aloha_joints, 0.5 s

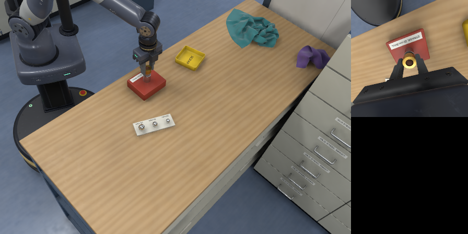R joints -52 38 77 1 64 32, 362 392 958, 0 1 -100, -33 94 1, 33. Torso joints 491. Camera 1183 64 1883, -50 30 -81, 39 92 10
[-0.909, 0.661, 1.348, 0.009, 1.124, 0.563, 0.30, 0.491]

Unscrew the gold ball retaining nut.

[-0.908, 0.658, 1.352, 0.012, 1.120, -0.551, 0.20, 0.491]
